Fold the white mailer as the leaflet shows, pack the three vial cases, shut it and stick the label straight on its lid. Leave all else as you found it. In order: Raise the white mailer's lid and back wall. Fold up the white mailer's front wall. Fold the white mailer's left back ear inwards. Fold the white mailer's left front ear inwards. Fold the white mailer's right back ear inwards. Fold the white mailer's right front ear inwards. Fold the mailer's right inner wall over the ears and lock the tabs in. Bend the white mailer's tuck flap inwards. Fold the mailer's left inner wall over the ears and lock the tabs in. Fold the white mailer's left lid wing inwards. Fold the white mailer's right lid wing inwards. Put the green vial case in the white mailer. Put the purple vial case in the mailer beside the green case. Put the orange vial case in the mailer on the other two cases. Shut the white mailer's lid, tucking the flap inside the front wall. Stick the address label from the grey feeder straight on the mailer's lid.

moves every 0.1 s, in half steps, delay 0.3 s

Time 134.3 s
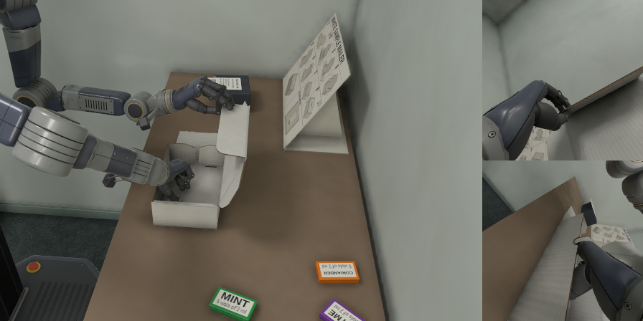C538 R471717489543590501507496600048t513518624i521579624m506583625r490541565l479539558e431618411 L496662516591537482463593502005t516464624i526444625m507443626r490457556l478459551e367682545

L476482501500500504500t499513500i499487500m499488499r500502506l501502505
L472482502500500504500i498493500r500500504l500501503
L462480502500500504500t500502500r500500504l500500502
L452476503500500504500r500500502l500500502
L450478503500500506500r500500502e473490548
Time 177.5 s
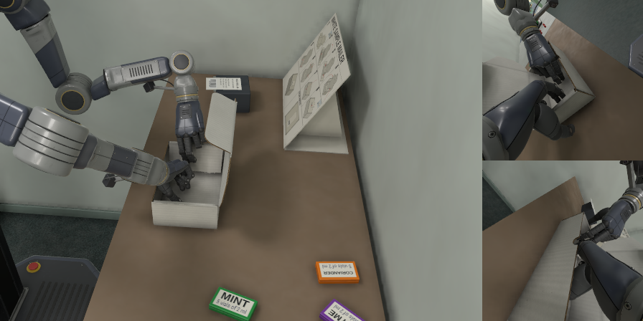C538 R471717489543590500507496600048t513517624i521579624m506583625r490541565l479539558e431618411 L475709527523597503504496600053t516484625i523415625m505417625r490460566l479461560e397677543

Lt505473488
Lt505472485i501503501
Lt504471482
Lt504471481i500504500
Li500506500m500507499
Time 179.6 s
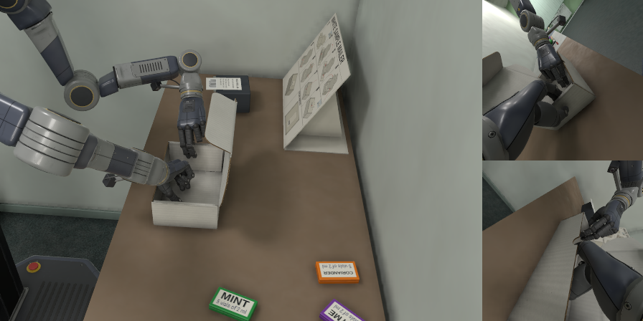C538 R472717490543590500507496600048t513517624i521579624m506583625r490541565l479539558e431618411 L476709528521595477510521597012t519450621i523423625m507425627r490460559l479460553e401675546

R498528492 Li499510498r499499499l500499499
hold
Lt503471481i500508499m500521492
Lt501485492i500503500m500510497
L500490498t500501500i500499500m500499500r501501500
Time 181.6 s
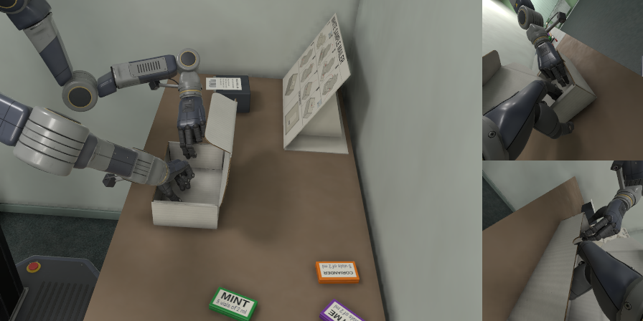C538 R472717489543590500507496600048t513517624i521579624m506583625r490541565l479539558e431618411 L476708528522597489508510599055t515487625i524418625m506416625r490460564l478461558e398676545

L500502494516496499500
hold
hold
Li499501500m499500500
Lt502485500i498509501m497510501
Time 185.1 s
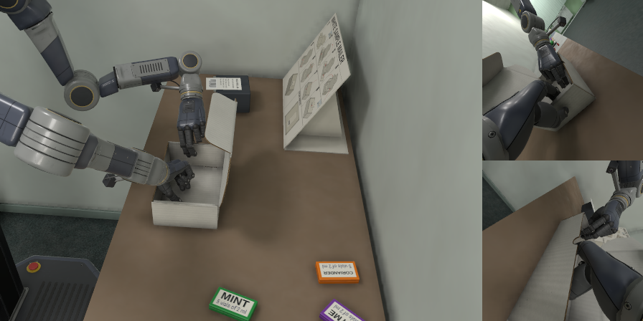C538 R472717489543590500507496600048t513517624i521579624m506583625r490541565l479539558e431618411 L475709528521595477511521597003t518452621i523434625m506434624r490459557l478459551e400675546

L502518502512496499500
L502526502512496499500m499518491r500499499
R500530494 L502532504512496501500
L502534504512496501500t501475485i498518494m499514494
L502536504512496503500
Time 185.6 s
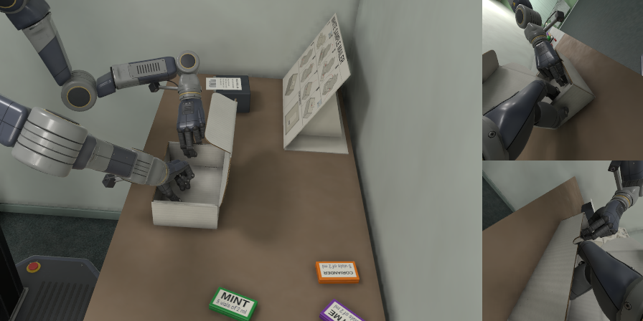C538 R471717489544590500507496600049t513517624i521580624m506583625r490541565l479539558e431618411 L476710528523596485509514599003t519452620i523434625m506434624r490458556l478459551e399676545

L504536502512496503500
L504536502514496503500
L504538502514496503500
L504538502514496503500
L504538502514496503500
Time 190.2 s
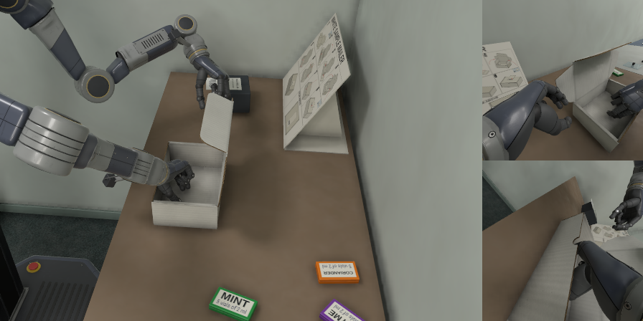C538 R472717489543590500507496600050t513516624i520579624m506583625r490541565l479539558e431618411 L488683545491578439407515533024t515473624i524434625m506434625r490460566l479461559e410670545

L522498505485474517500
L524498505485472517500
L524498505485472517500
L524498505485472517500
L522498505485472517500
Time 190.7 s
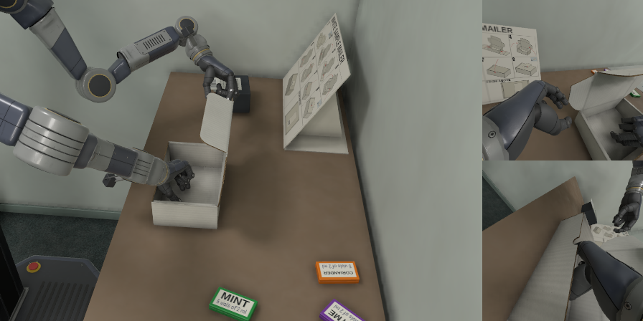C538 R472717489543590500507496600050t513516624i520579624m506583625r490541565l479539558e431618411 L494681547497568426400502506024t515473624i524434625m506434625r490460566l479461559e411669543

L522498503485474515500
L522498503487476515500
L514500503493484510500
hold
hold
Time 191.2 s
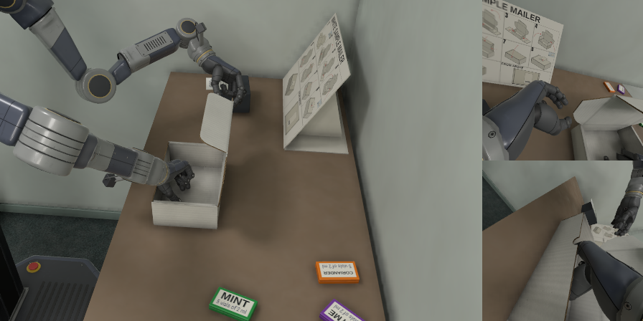C538 R472717489543590500507496600050t513516624i520579624m506583625r490541565l479539558e431618411 L501680547507557418403486481024t515473624i524434625m506434625r490460566l479461559e412668541

hold
L501502488500498494500
L500502474500498492500
L498500464500498494500
L498500460500496498500
L499500458500494500500
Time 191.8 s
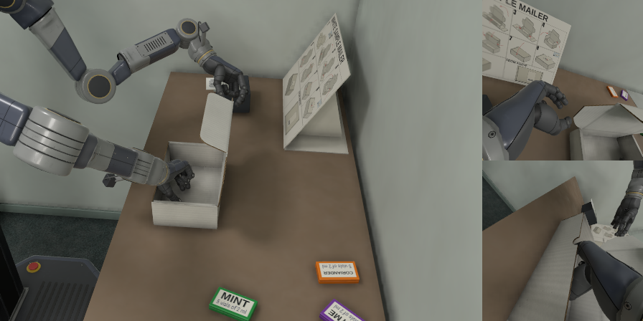C538 R472717489543590500507496600050t513516624i520579624m506583625r490541565l479539558e431618411 L501680546511556418403487478024t515473624i524434625m506434625r490460566l479461559e409670539

L500502460500494500500
L501500476
L500502492
hold
hold
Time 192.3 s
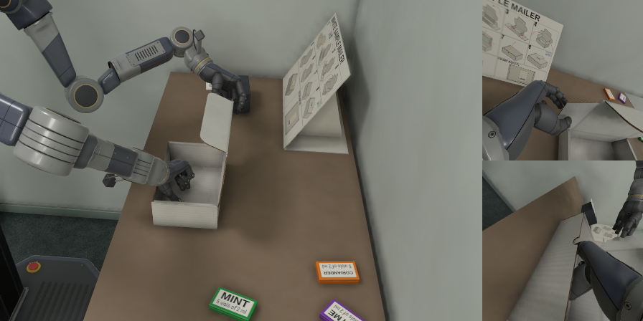C538 R472717489543590500507496600050t512516624i520579624m506583625r490541565l479539558e431618411 L501680535515556418404488474024t515473624i524434625m506434625r490460566l479461559e403672535

Lt500496500i500503500m500504500
L502500500m500505500
Lt500496500i500504500m500505500
Lt500496500i500504500m500505500
Lm500505500
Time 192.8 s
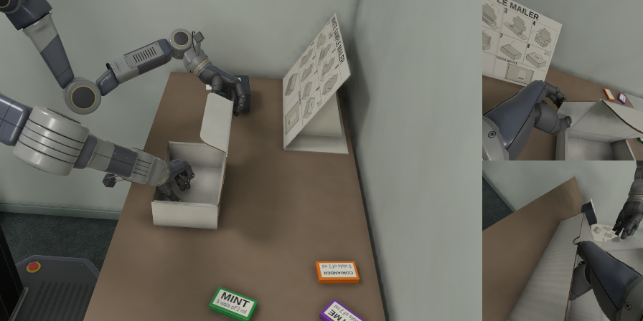C538 R472717489543590500507496600050t512516624i520579624m506583625r490541565l479539558e431618411 L501680535515555418404488474018t515470624i524436625m506437625r490460566l479461559e403672535

Lt500497500i500504500m500505500
Lt500496500i500504500m500505500
Li500504500m500505500
Lt500496500i500504500m500505500
Lt500496500i500504500m500501499
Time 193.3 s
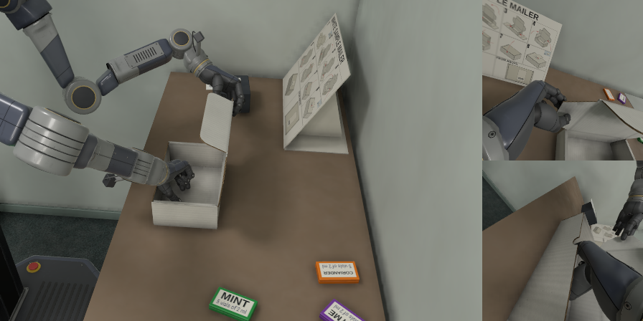C538 R472717489543590500507496600050t513516624i520579624m506583625r490541565l479539558e431618411 L501680535515555418404488474008t515465624i524442625m506444626r490460566l479461559e403672535

Lt500501500i500504500m500500499
Li500504500
Lt500494498i499501499m500505498r500500499
Lt501486496i499503498m500508497r500500497l500500498
Lt502481494i498505497m499510496
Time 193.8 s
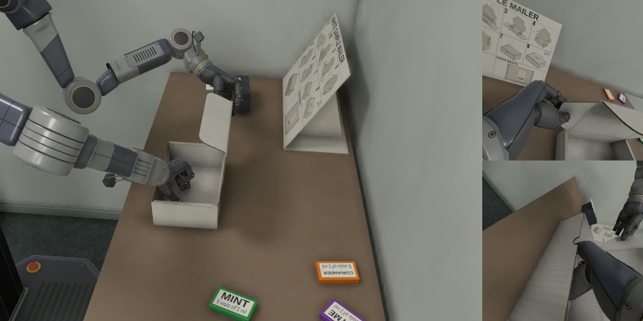C538 R472717489543590500507496600050t512516624i520579624m506583625r490541565l479539558e431618411 L501680535515555418404488474003t515464624i524448625m506445625r490460566l479461559e403672535

Lt502483494r500500497l501500497
Lm499510495r500500497
Li499506498m499511495l501499498
Lr500500497l500500498
Ll500500498
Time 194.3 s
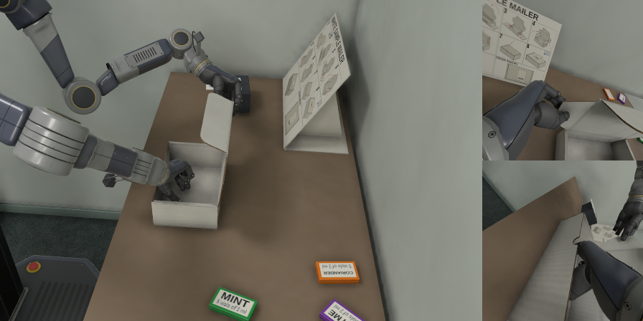C538 R472717489543590500507496600050t512516624i520579624m506583625r490541565l479539558e431618411 L501680535515556418404488474000t515461624i523448624m506447626r490460561l479460556e403672535

hold
L500502502r500499497l500499498
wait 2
L494502500502484502500r499499498l500499498
L488502499504468502500
L482500497506462500500
L482500495506462500500i499505498m500511494r500498499
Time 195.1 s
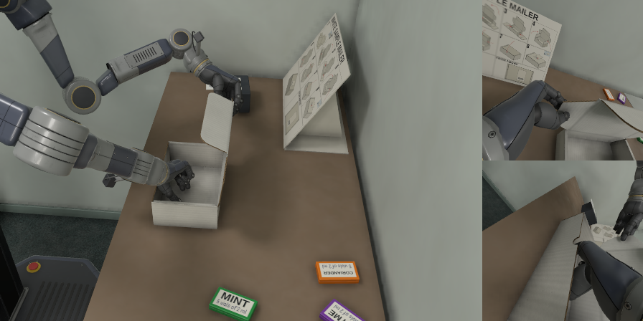C538 R472717489543590500507496600050t512516624i520579624m506583625r490541565l479539558e431618411 L501680535516556419404488473000t515461624i523448624m505447626r490459557l479460552e401673534

L484502495504464502500
L484502493504464502500
L477500485504462502500
L468498476504464502500
L464496460504466502500t503486495m499514493
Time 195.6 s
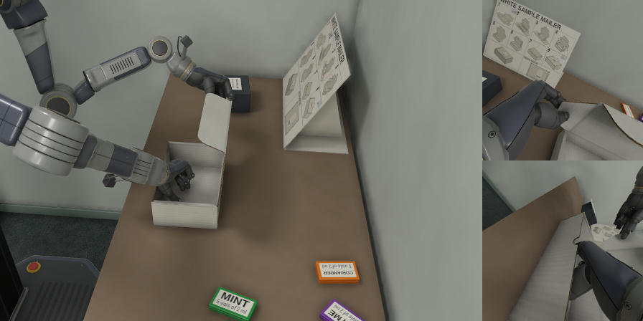C538 R472717489543590500507496600050t513516624i520579624m506583625r490541565l479539558e431618411 L497680535545560434422491439000t514461624i523449624m506445627r490457556l478459551e384679533

L467496448504468502500
L481496459502480500500
L495498480m498509495
hold
hold
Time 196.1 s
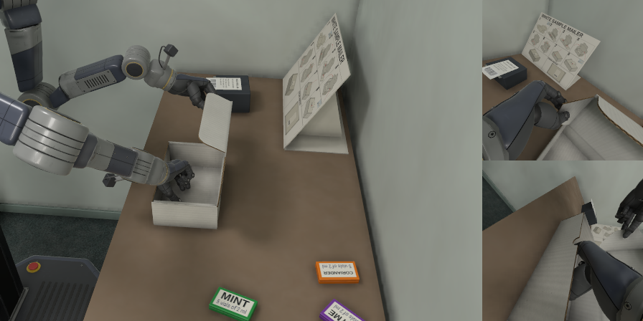C538 R472717490543590500507496600050t512515624i520579624m506583625r490541565l479539558e431618411 L489679528561562452442493419000t516461624i523447625m508449625r490457556l478459551e372681537

L495502484498500502500t500492497i499503498m499504498
L488502475500498504500t501500500i500501500m501500500
L486502469500498504500t500502500i500499500m501498500e495500490
L490502465500498504500t500503500i500498500m501497500e499498486
L495502456500500508500t499503499i500498499m500497499
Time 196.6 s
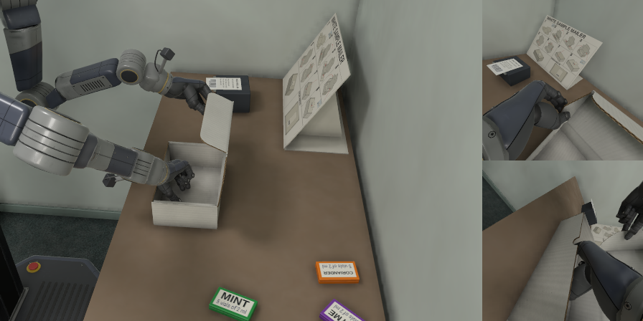C538 R472717490543590500507496600050t513515624i520579624m506583625r490541565l479539558e431618411 L488679526562563453445493417000t516462624i523447625m506449625r490457556l478459551e372681537

L503502450500502508500t499506499i500494499m500490499r500501502l500501501
L514502441498506508500t498515499i500486499m500482500r500504504l500502505
L528504440498512508500t498516499i499488498m499484501r500501505l500501504
L541508451498514504500t499510500i499491498r500501503l501501503
L548512465496516502500t500501500i499496498r500499504l501500502
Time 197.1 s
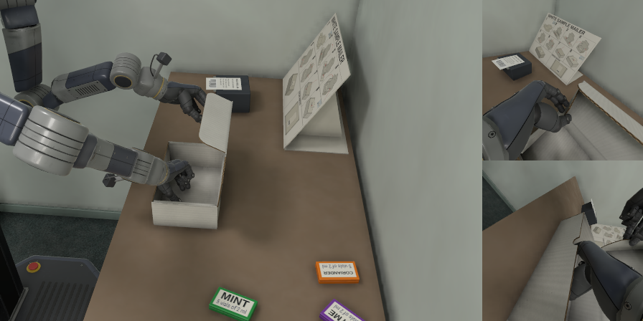C538 R472717489543590500507496600050t513515624i520579624m506583625r490541565l479539558e431618411 L487678517561565455447491416019t516470624i524434626m507441624r490457557l478459551e374680531

L545514481496514500500r500500504
L538512492498512500500t500497501i500500501l500500502
L522508495i501501502r500500502l500500502
L510504497t500499500i501502502r500500502
Li501502501l500500502
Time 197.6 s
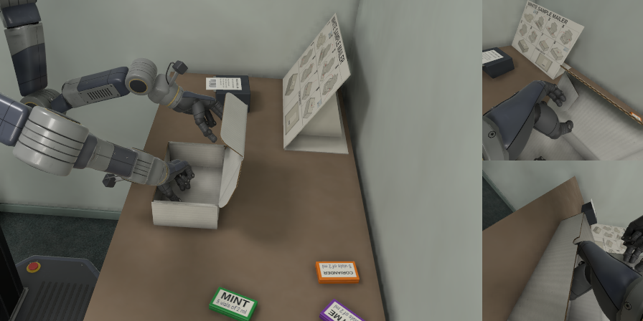C538 R472717489543590500507496600050t512516624i520579624m506583625r490541565l479539558e431618411 L497681507553566446437488423040t515480624i523423623m506428625r490459563l479461556e383677523

L500502500i501502501r500501501
L478496505i501501500l501500501
L453490511498502500500i501501500
L433490518498506498500
L421490525498510496500
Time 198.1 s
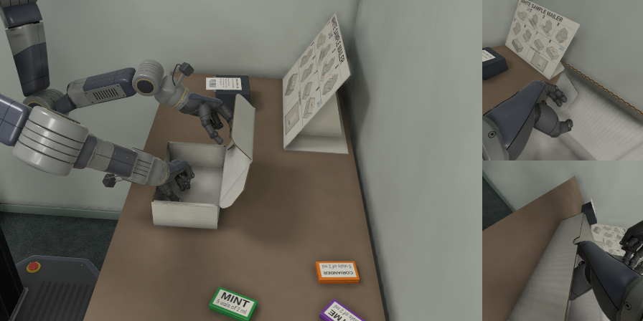C538 R472717489543590500507496600050t512516624i520579624m506583625r490541565l479539558e431618411 L498681507552566445436488424037t515479624i524427626m506427625r490459566l478461559e382677524

L418492531496518494500
L420494533494526494500
L428494532494532496500
L442492528496534498500i499500500
L467494516496522500500
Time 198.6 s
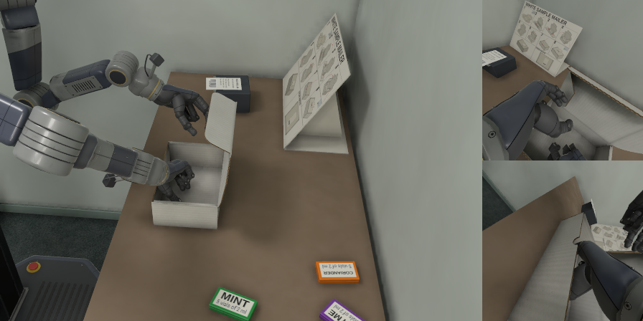C538 R472717489543590500507496600050t512516624i520579624m506583625r490541565l479539558e431618411 L478678512548562439428489432037t515479624i524427625m506427625r490460566l479461559e366682547

L490500505498508502500
hold
hold
L502502502500500500500
L502500502
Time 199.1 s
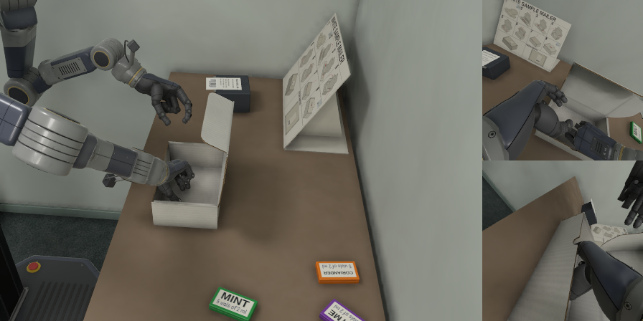C538 R472717489543590500507496600050t512516624i520579624m506583625r490541565l479539558e431618411 L467676516536560428416487447037t515479624i523427625m506427625r490460566l479461559e359681556

R494506492t503495500i502504501l500500501 L502502500506506496500t500509500i500492500m500491500
R483466491t503494500i502505501m500502500r500500501 L502506496513518491500t500511500i500490500m500489500
R472426498498502502500t501495500i502503501 L500508494517526487500i500491500
R464406500i501502500m500503500 L496504492519528485500
R463416492502506504500i501501500 L492504492521528485500
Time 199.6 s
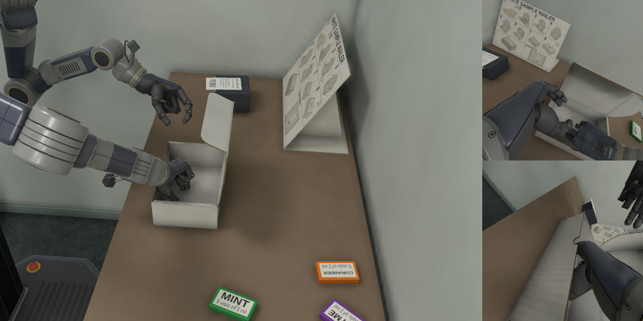C538 R470715488542591499507497600056t515511624i522583625m506583625r490541565l479539559e431613410 L467677516533562429413492452050t515485624i523421625m506421626r490460566l479461559e359681556

R478434475511514511500 L494506494521526485500
R498454462517520517500 L498508492521526487500
R511474457519524519500 L500508492521528487500e508502496
R517484457519524521500 L498508492519528485500
R517486457519524521500 L496508492519528485500
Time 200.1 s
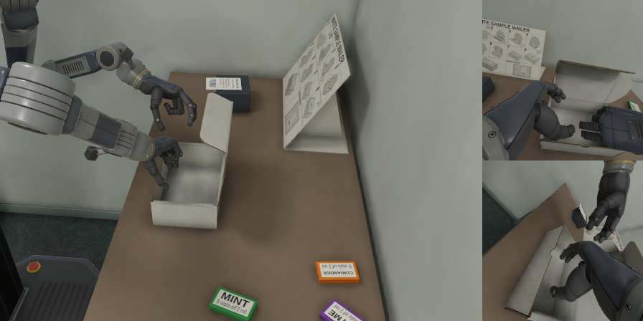C538 R464695485537593501516493599062t515509624i523585625m506586625r490541565l478539559e426595403 L466679515526571434404510474058t515490624i523417625m506417625r490460566l479461559e359681556

R515486457519524519500 L496506494521528485500
R515488457519524519500 L496508494521528487500
R515488457519524519500 L496508492521526487500
R517488457519524519500 L496508492519526485500
R515488457519524521500 L496508492519528485500
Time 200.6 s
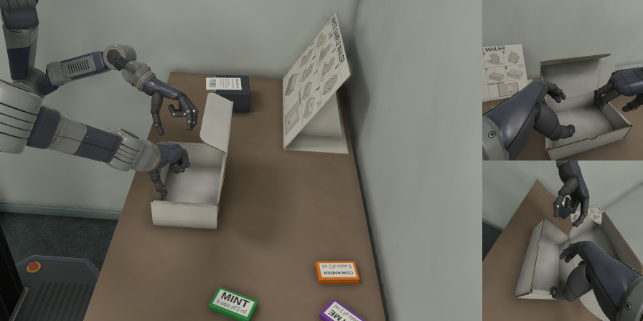C538 R468691472518597513542480588062t515509624i523585625m506586625r490541565l478539559e418595392 L466682513518581444404527507058t515490624i523417625m506417625r490460566l479461559e361681553

R515488455519524521500 L496506494521528487500
R515488455519524519500 L494506494521528487500
R515488457519524519500 L494508492521528485500
R515488457519524519500 L496508492521528485500
R515488457519524519500 L496508494519528487500
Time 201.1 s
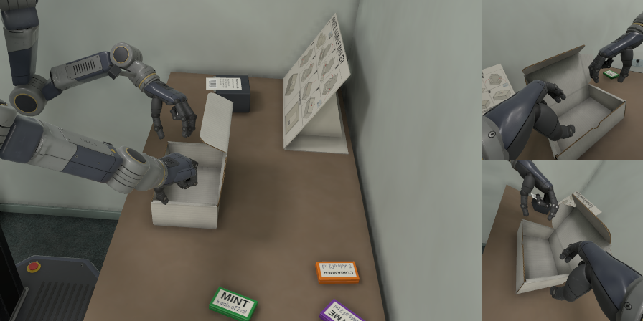C538 R473687460505596529566475571062t515509624i523585625m506586625r490541565l478539559e412594387 L465684511517588456414535537058t515490624i523417625m506417625r490460566l479461559e365682545

R514490461519524521500 L494508494519528487500
R516490467517526519500 L494508492521526485500
R518492473517526517500 L496508492521526485500
R519492477519526517500 L494508494519528487500
R521494481519528517500 L494508494519528487500
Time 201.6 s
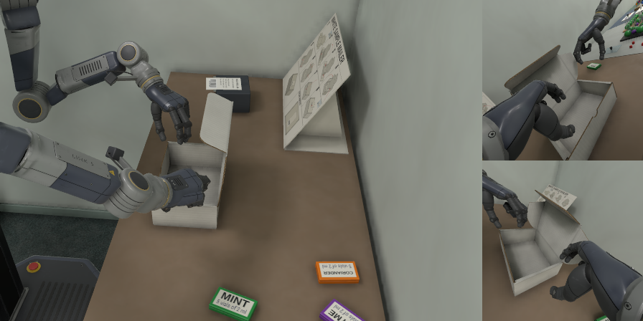C538 R477684450496589546584478549062t515509624i523585625m506586625r490541565l478539559e409593384 L464687509519593469432535564058t515490624i523417625m506417625r490460566l479461559e370681538

R521496487517528517500 L494508494521528487500
R521496491517528515500 L494508494521528485500
R522496493517528515500 L496508494519528485500
R522496493517528515500 L496510494519526487500
R522496495517528515500 L494510494519526487500
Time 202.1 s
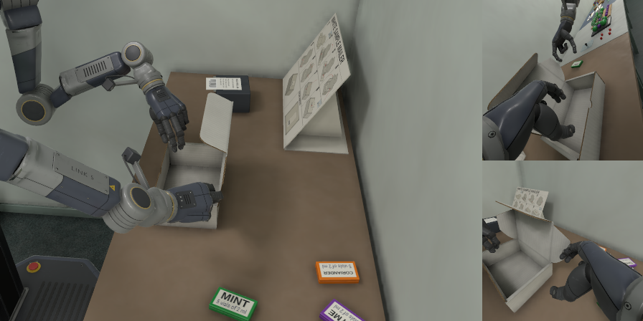C538 R484682445497578562597487522062t515509624i523585625m506586625r490541565l478539559e409595384 L463689508526595482457528586058t515490624i523417625m506417625r490460566l479461559e374680534

R522496495517528515500 L494512494521528485500
R522496495517528515500 L496512494521528485500
R522496495517528515500 L498516494519526487500
R522496495517528515500 L500520494519526487500e509498487
R522496495517528515500 L508536496517524489500
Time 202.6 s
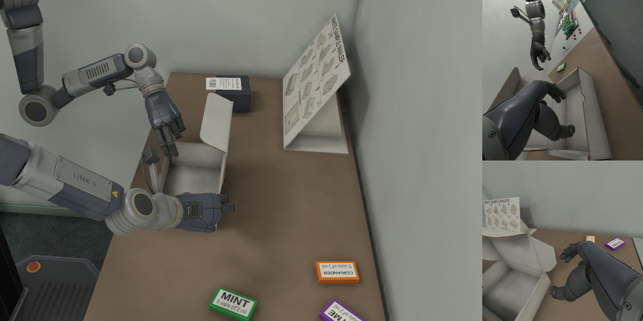C538 R490681444503568573600499497062t515509624i523585625m506586625r490541565l478539559e409597384 L463692506534594492481515597058t515490624i523417625m506417625r490460566l479461559e376680533

R520496495517528515500 L524562495512516493500
R516496497513522513500 L534574498504506496500
R506498500 L532568500500502498500
R500498502500502500500 L526558500
L522548499
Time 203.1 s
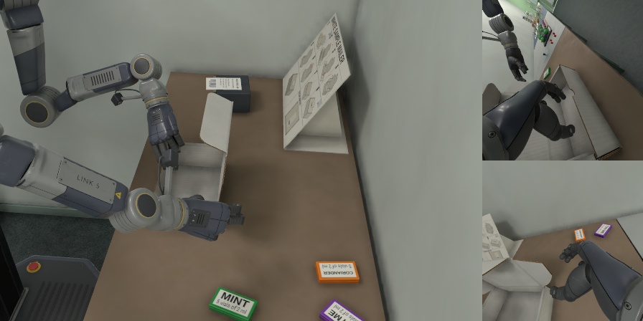C538 R497680442515556581594517471062t515509624i523585625m506586625r490541565l478539559e411597385 L468705504542591498502501600058t515490624i523417625m506417625r490460566l479461559e378680531

L516532499
L506514502
hold
hold
hold
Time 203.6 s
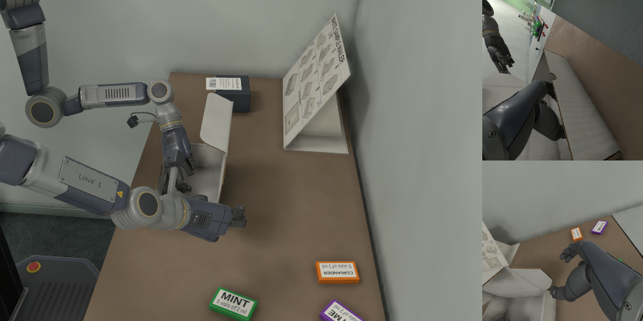C538 R497680442516556581594517470062t515509624i523585625m506586625r490541565l478539559e410598384 L474716504542591497502502600058t515490624i523417625m506417625r490460566l479461559e381679530

Li501500500
R498498502
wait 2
L498504502
L498508502
L498514502502500500500
L498520502
L498524504i501499501
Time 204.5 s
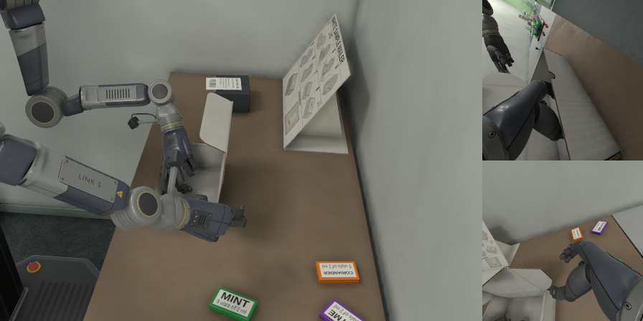C538 R497680442516556581594517470062t515509624i523585625m506586625r490541565l478539559e410598384 L474717504542591497502503600058t515490624i523417625m506417625r490460566l479461559e381679530

L498526506i502498501
L500526506
L500528506i503497501
hold
L500530506
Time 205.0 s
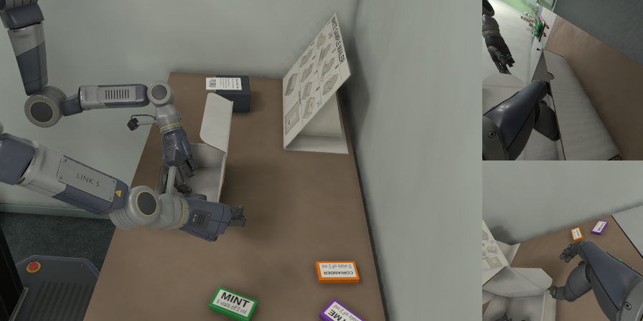C538 R497680442516556581594517470062t515509624i523585625m506586625r490541565l478539559e411598385 L474717504543590495502504600058t515490624i522418625m506417625r490460566l479461559e381679530

Li504496502
hold
Lt501500501
R498500508500502498500t500509500i500491500m500492500 Li505495501
R489502517500502492500t500513500i500487500m500488500
R488500529499502490500t500512500i500488500m500488500 Li505494500
R496498538500504494500t500510500i500489500m500488500
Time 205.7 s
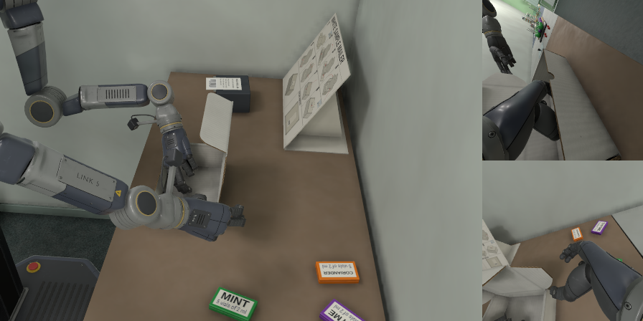C538 R496680442517556581594516469059t515510624i523583625m506584625r490541565l478539559e410599384 L474717504543590494502505600057t515489625i523418626m506417625r490460566l479461559e381679530

R505500546500504498500t500508500i500496500m500496500
R507502546498506500500t500502500i500496500m500495500 Lt500501500
R504500536t500503500i500498500m500497500 Lt500501499i505494500
R503500516i500499500m500498500
R502500504t501512497i500495499m500495498r500500498l500500499 Li504494500
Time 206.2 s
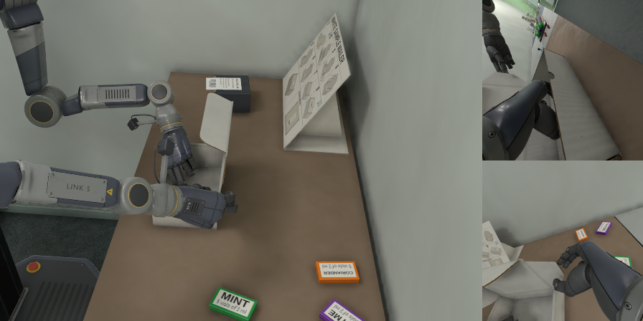C538 R495680453523556580593512465028t515525624i523568625m506569625r490541565l478539559e404615379 L474717504543590495502505600058t515489625i524418625m506417625r490460566l479461559e381679530

Rt500503500i500499500m500499500r500500501l500500501
Rt501509498i500495499m500495499r500500499l501500499 Lt501501500i504494501
Rt500498501i500501501m500500501r500500501l501500501
R502502500t499495501m500501501
R504504500i500503501m500503501 Li504493501
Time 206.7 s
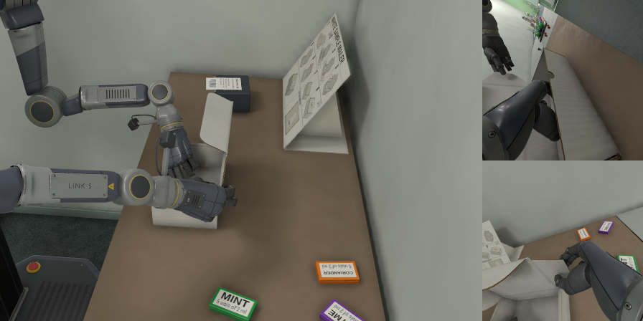C538 R495680454523556580593512465018t516532623i523565625m506565624r490541565l478539559e403618380 L474717504543590495502505600058t515490624i524417625m506417625r490460566l479461559e381679530

R504502500 Lt501501501
Rt500499500
hold
hold
Rt500504500i500495500m500496500
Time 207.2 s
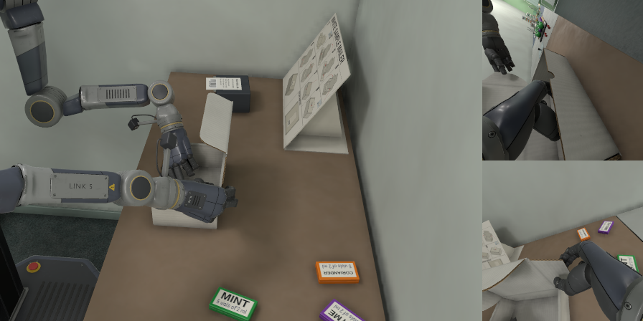C538 R496680454523556580593512465024t515527624i524566626m506566625r490541566l479539560e403618380 L474717504543590495502505600058t515489624i524417625m506417625r490460566l479461559e381679530

Rt500505500i500494500m500495500
Ri500494500m500495500
Rt500504500i500494500m500495500 Li504492501
Rt500504500i500494500m500495500
Ri500494500m500495500
Rt500504500i500493500m500494500 Lt502502500
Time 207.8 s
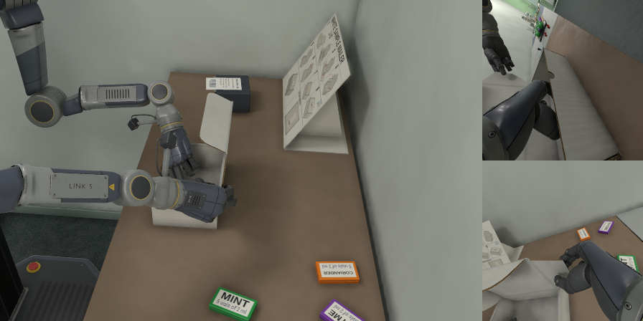C538 R496680454523556580593512465014t515532624i524561626m506562625r490541566l479539560e403618380 L474717504543590495502505600058t515489625i524417625m506417625r490460566l479461559e381679530

Rt500504500m500494499
Rt500504500i500496499m500494499
Rt500501500i500497499m500499499
Rt501507497i499495498m500497498r500500499l500500499
Rt501514494i498493497m499494496r500500497l500500497 Li504491500
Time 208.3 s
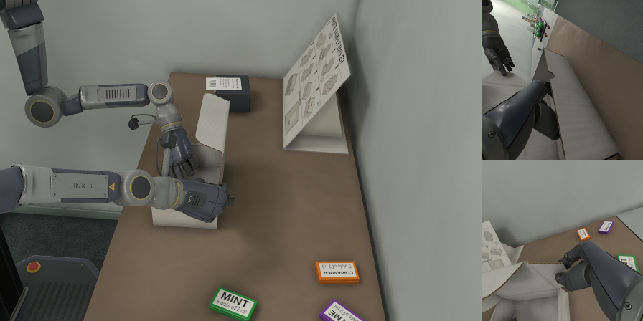C538 R496680454523556580593512465001t515537625i524552626m506555626r490541566l479539560e403618380 L474717504543590494502505600058t515489625i524417626m506417625r490460566l479461559e381679530

Rt502517494i497491497m499492496
Rt502516494r500500497 Lt502503499
Rr500500497l501500498
R502502500l501501498
Rr500500497l501501498
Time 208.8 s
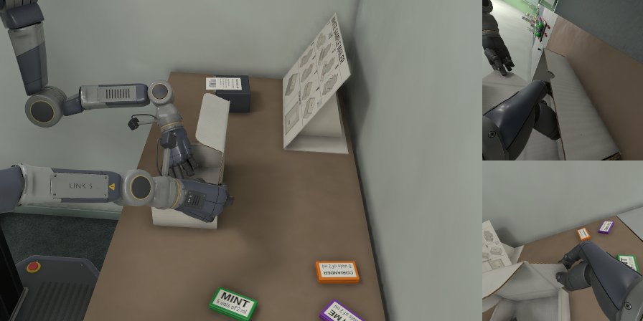C538 R496680454523556580593512465000t515538624i523550626m506554625r490541563l479539557e404618380 L474717504543590495502505600058t515489624i524417625m506417625r490460566l479461559e381679530

Rr500500497l500500498
Lt501501501
Rr500501497l500500498 Lt501500501
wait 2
R494504504498516500500r499501499l500501499e462576496
R488504507496532500500
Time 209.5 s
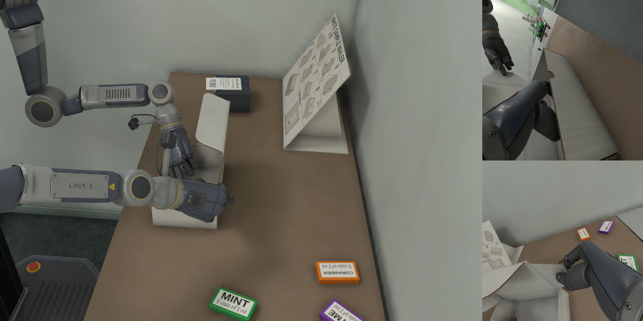C538 R496680454523556580593512465000t515538624i523550626m506553625r491541558l479540553e404618380 L474717504543590495502505600059t515491624i524417625m506417625r490460566l479461559e381679530

R486500505496538500500
R486500507496538500500 Lt501500500
R489500509494538500500
R487500511494538500500e487574551 Lt501499500
R479498517496538500500e499560552
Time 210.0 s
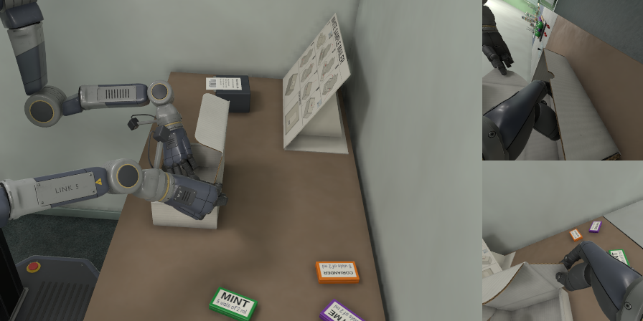C538 R493680455539558572583511446000t514538624i523550626m506554625r490542556l478541552e391645384 L474717504543590495502505600059t515491624i524417625m506417625r490460566l479461559e381679530

R474496528496538500500e509552558
R471496544496536502500e526546567
R471494556496532502500e536534568
R480496541498520500500e529518546 Lt500499501
Ri498489496m500496498r500501499l500501499
